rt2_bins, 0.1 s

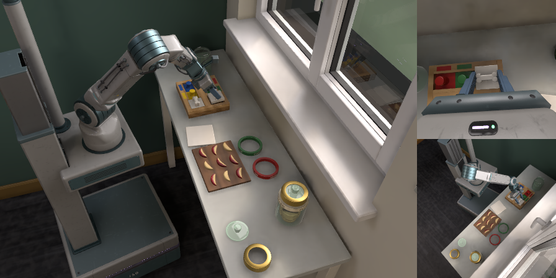R 547 -7 75, 53 -10 -84, -18 -98 0, 47. Base. Camera -58 -1118 1079, 32 63 -71, 89 -46 -1

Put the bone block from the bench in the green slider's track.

0 127 128 127 128 128 128 159 128 128 128
